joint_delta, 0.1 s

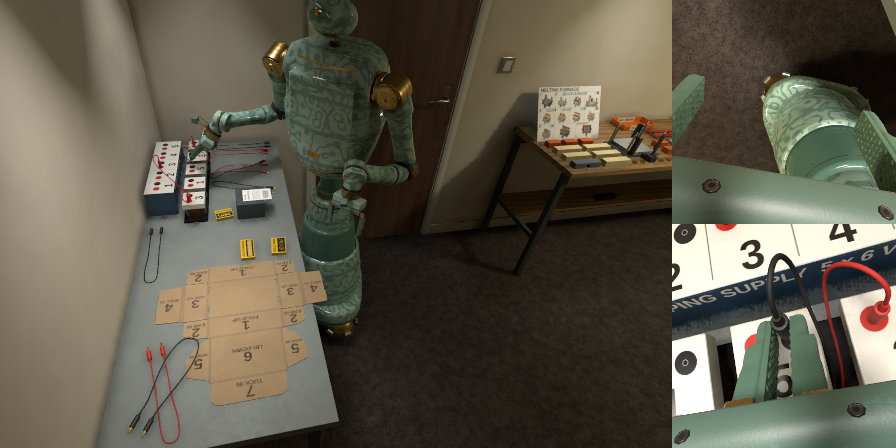R joints -28 17 27 121 23 -74 59, 285 -528 139, 47 -50 -73, -73 -68 -1, 10. L joints -14 15 -9 132 55 -127 63, 283 236 121, 19 0 -98, 0 -100 0, 110. Torso joints 479. Base. Camera 1256 755 1036, -67 -38 -64, -53 84 6

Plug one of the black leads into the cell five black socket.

R500497493477472541494490 L500500500500500499500500 B500500500
